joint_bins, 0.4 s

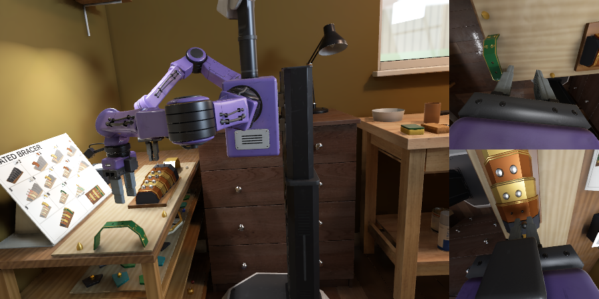R joints 130 13 45 102 -33 -66 -16, 463 -49 136, 0 0 -100, 100 9 0, 13. L joints 113 81 64 123 59 102 -2, 411 329 126, 0 0 -100, -21 -98 0, 43. Torso joints 691. Base. Camera -12 1118 444, 15 -96 -24, -99 -13 -8

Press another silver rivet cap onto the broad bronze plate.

124 123 126 127 124 134 129 20 128 147 122 116 121 125 136 117 128 128 128 128
